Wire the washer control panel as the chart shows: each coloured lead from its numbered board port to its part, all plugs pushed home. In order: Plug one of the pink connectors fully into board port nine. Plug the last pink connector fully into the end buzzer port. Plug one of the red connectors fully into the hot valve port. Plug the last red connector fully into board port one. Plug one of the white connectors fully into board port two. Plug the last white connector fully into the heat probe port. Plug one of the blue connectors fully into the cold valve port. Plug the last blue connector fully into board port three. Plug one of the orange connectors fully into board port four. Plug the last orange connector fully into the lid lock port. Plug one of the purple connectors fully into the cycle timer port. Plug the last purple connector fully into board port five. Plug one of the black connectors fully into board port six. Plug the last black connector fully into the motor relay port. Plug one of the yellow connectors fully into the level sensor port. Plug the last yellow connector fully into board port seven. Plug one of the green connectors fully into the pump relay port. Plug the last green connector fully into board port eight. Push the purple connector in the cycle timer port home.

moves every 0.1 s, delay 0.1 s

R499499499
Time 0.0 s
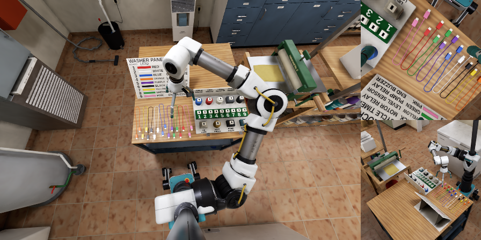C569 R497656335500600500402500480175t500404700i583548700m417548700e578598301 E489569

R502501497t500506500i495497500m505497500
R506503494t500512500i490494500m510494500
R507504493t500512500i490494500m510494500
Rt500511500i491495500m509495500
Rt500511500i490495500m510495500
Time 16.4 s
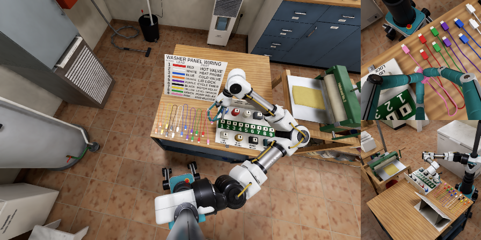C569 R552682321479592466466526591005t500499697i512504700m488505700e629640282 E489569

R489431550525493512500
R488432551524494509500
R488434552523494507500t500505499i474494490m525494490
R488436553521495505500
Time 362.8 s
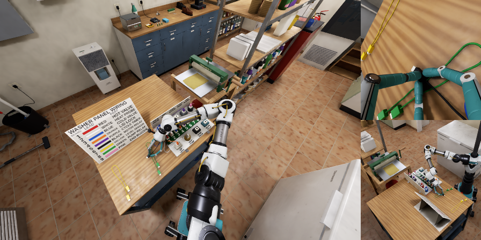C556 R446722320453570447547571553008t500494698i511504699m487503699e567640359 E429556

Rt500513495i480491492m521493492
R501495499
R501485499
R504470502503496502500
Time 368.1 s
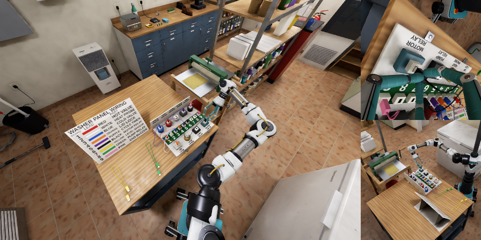C556 R553705388455579459442439447004t500499696i511505699m488504699e610644327 E429556

hold
Rt500489504i487494495m513494495
hold
Rt500489503
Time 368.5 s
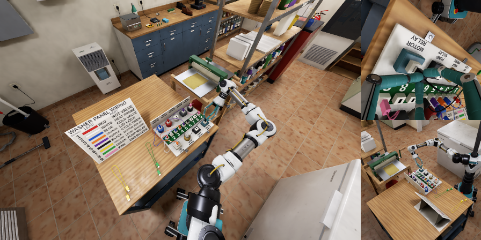C556 R553705388454579459442439447007t500495698i511504699m487503699e610644328 E429556

Rt500495502m513496496
Rt500501500i487496496
Rt500504499i490497497m510498497
hold
hold
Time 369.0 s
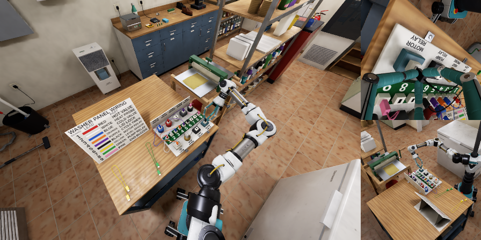C556 R553705388454579459442439447011t500489700i511503699m487503699e610644328 E429556

hold
R499501497t500501500
R498501497
R498501497
hold
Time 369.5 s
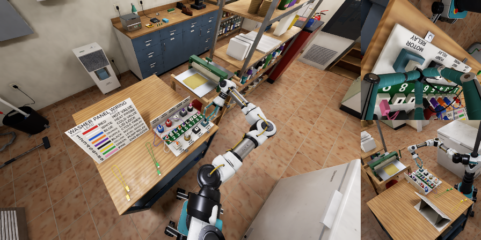C556 R553706388455579459442439447009t500492699i511503699m487503699e610644327 E429556

R499501498
hold
hold
Ri477491490m525491490
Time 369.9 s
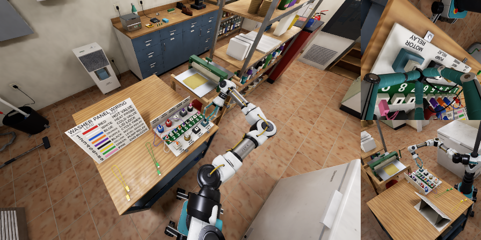C556 R553706387455579459442439447009t500492699i511504699m487503699e610644327 E429556

Rt500501499i476490489m526491489
hold
Ri476492490m524492490
Rt500502500i476493491
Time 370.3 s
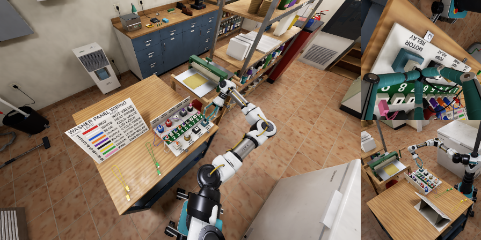C556 R553706387455579459442439447009t500491699i511502698m488502698e610644327 E429556

Rt500503500
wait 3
R500501500
R501502500
R501503500
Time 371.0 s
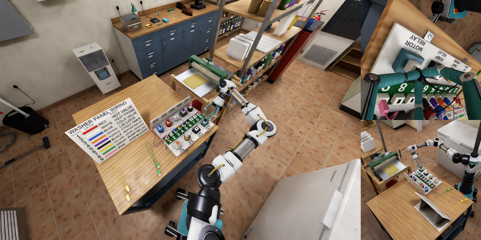C556 R553706388455579459442439447008t500492699i511502698m488502698e610644327 E429556

R500505500
R500506499
R499507499
hold
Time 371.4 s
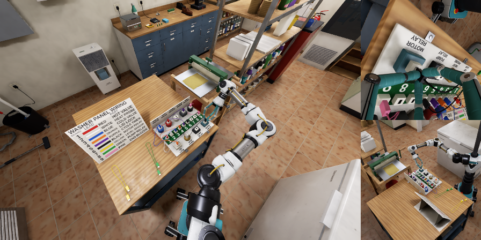C556 R553706388454579459442439447008t500492699i511503698m488502698e610644328 E429556

R499506499
hold
R499505499
R499502498
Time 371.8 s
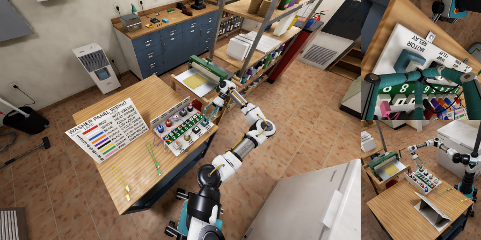C556 R553707388454579459442438447008t500493699i511503698m488502698e610645328 E429556

R499500498
R499499498
hold
hold
